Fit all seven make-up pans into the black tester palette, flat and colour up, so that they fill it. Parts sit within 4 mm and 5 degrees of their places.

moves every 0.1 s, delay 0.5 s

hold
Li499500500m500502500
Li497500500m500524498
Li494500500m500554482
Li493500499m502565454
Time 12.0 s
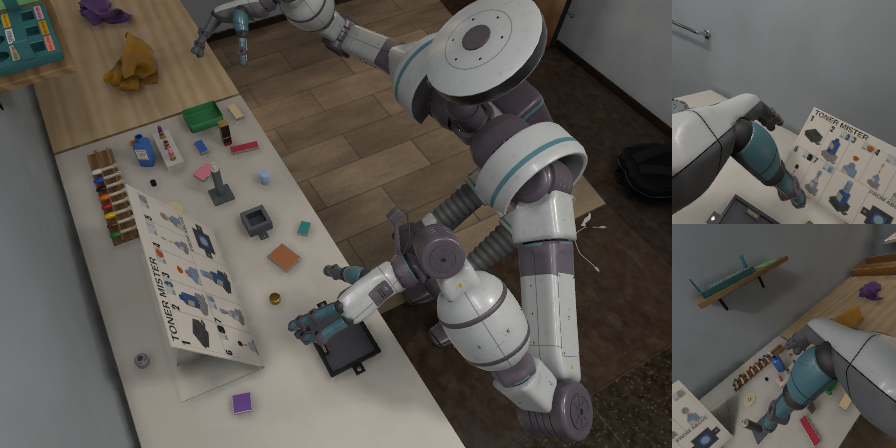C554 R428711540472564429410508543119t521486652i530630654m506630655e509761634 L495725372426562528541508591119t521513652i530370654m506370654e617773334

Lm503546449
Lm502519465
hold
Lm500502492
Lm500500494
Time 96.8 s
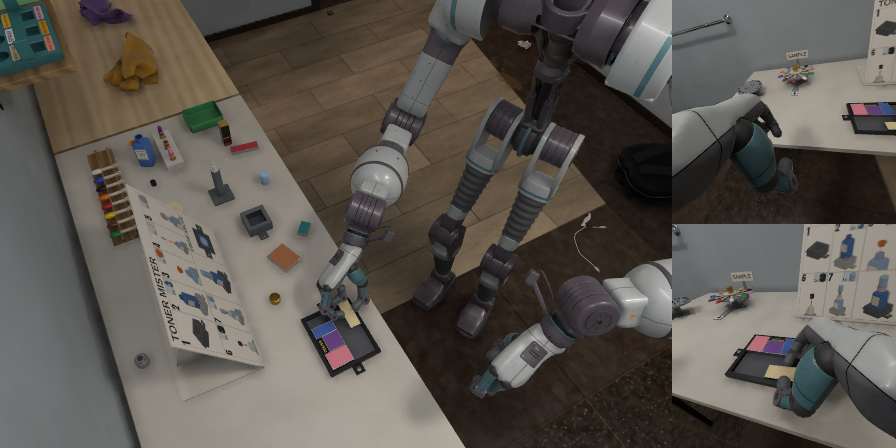C554 R512791397525582448411498454010t525536633i526578636m509555583e555772545 L580760351471594518559502581027t524474633i525410635m509446593e726704378

Ri501493497
R502500500m500500499
R502500499500501500500
R503501499
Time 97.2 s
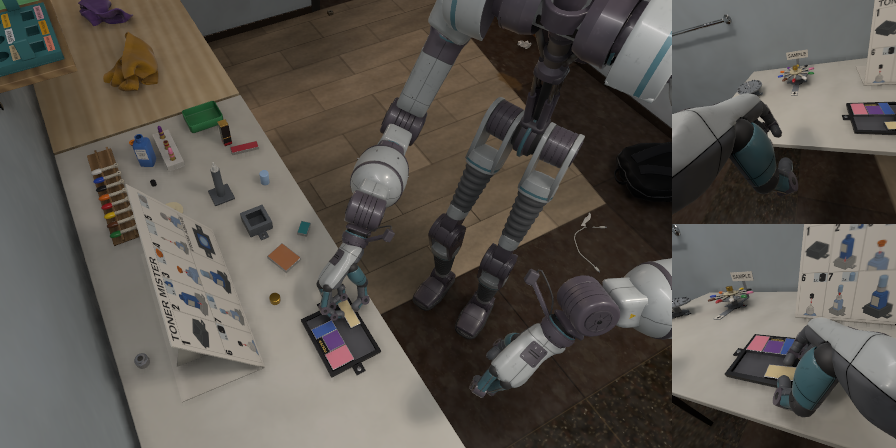C554 R512791397525582448411498454010t525537633i526578636m509556581e555772544 L580760351471594519559502581027t524474633i525410635m509446593e726704378

R503501498
hold
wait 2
Rt500504499i501494498
R501500499t500501499i500498499
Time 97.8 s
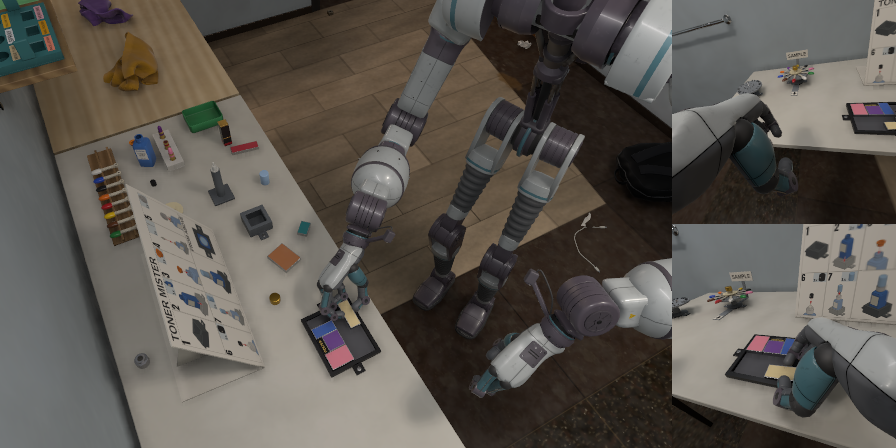C554 R512791396525582448411498454010t524537633i526578636m509556579e556773544 L580760351471594518559502581027t524474633i525410635m509446593e726704378

Rt500499500i500501500
R501499499
R500497500500501500500t500498500i500501500
R500494501t500498500i500501500
R500493501t500496500i499504499m500499504
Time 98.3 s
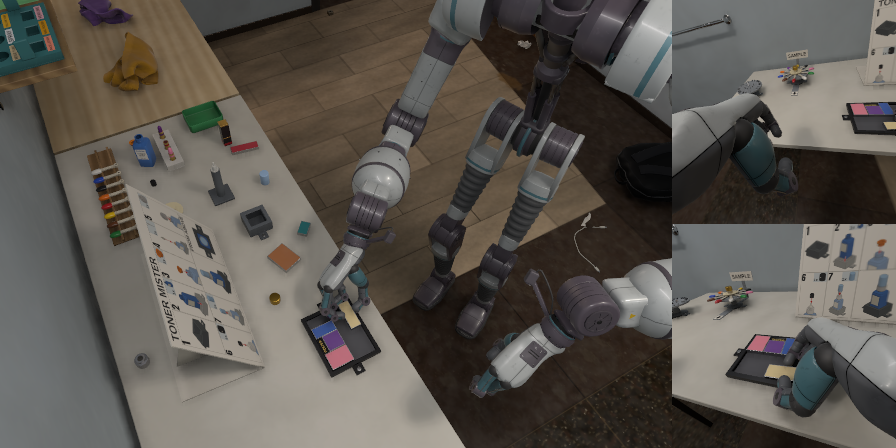C554 R512792396525582448411498455010t524537633i526578636m509556579e556773544 L580760351471594518559502581027t524474633i525410635m509446593e726704378

R500493500t500497500m500500507
R500495500m500500507
Ri500501500m500500507
R500500500m500499506
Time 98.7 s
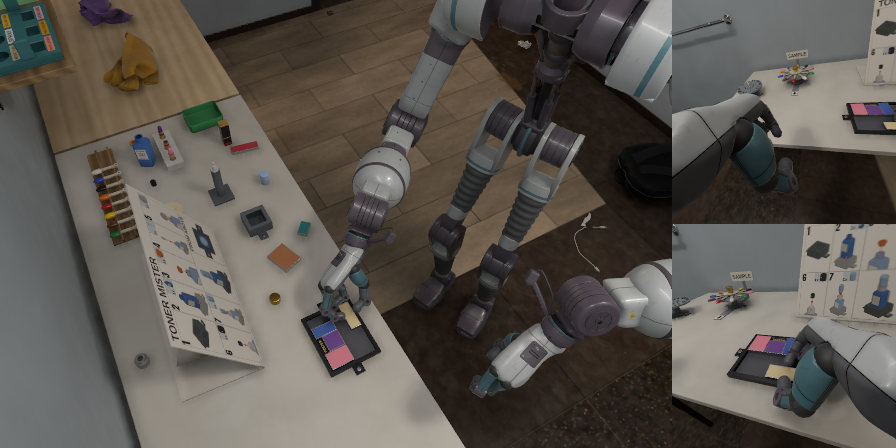C554 R513791396525582448411498455012t524536633i526579636m509556579e556773543 L580760351471594518559502581027t524474633i525410635m509446593e726704378

Rm500499505
R500499500
R500494500m500500502
R500490500500499500500t500498500i500502500
